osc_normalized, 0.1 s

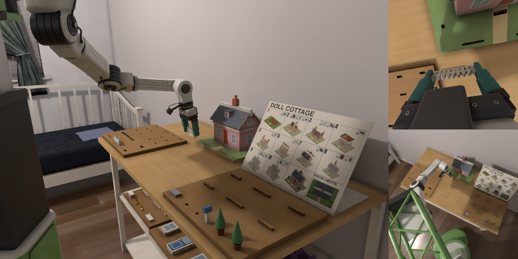R 765 -392 885, 9 -14 -99, -84 -54 0, 86. Base. Camera -625 -454 1314, 96 3 -29, 2 -100 -3

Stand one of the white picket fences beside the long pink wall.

[-0.037, -0.109, -0.027, -0.006, 0.000, 0.000, -0.62, 0.000, 0.000, 0.000]
